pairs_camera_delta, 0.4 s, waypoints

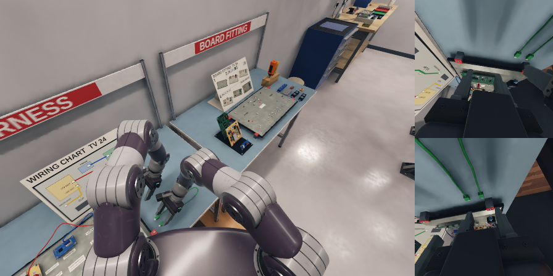R -207 367 787, -51 83 23, 68 55 -48, 49. L -304 268 822, -44 84 33, 69 55 -47, 49. Base. Camera 906, 0 -65 -76

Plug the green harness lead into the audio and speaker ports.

R: position x=-4 y=+13 z=+11 rotation rx=-0.1 ry=-0.3 rz=+0.3 grip=-22 | L: position x=+0 y=+0 z=+0 | base forward=+0 left=+0 turn_left=+0.0
